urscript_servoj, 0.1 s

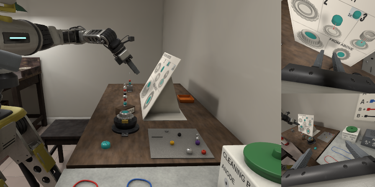R joints -11 47 61 129 -69 88 -28, 321 -336 313, 66 65 -38, 73 -68 9, 110. L joints 108 84 -107 129 -124 74 70, 438 374 188, 58 22 -78, 35 -94 0, 28. Torso joints 392. Base. Camera 544 -606 346, -8 96 -27, 100 8 0
servoj([-0.1881, 0.8141, 1.0673, 2.2536, -1.1993, 1.5440, -0.4923]) # right
rq_move(0) # right
servoj([1.8815, 1.4728, -1.8714, 2.2553, -2.1697, 1.2947, 1.2296]) # left
rq_move(190) # left
set_torso([0.392])
set_base([0.000, 0.000, 0.0000])

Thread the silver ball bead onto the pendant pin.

servoj([-0.1863, 0.8177, 1.0684, 2.2519, -1.1967, 1.5441, -0.4899]) # right
servoj([1.8996, 1.2751, -1.9317, 2.2510, -2.1937, 1.2685, 1.3485]) # left
set_torso([0.390])
set_base([0.000, 0.000, -0.0001])
